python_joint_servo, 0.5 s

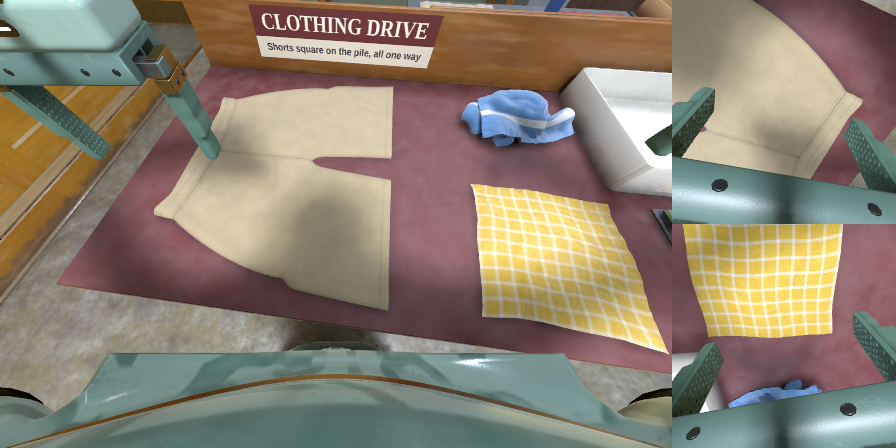R joints 28 128 4 121 163 -103 58, 370 -380 256, 0 -1 -100, 0 100 -1, 110. L joints 146 50 -98 127 163 -115 114, 379 193 241, 1 0 -100, 0 100 0, 110. Torso joints 195. Base. Head 0 62. Camera 197 1 408, 47 0 -88, 0 -100 0
right.servo_j([0.491, 2.239, 0.061, 2.111, 2.842, -1.799, 1.015])
right.gripper.move(0.110)
left.servo_j([2.550, 0.878, -1.708, 2.214, 2.841, -2.009, 1.991])
left.gripper.move(0.110)
torso.move(0.195)
base.move(0.000, 0.000, 0.000)
head.move(0.001, 1.083)

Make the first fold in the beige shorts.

right.servo_j([0.493, 2.236, 0.058, 2.111, 2.840, -1.800, 1.013])
left.servo_j([2.550, 0.874, -1.708, 2.213, 2.841, -2.008, 1.993])
base.move(0.025, 0.120, 0.041)
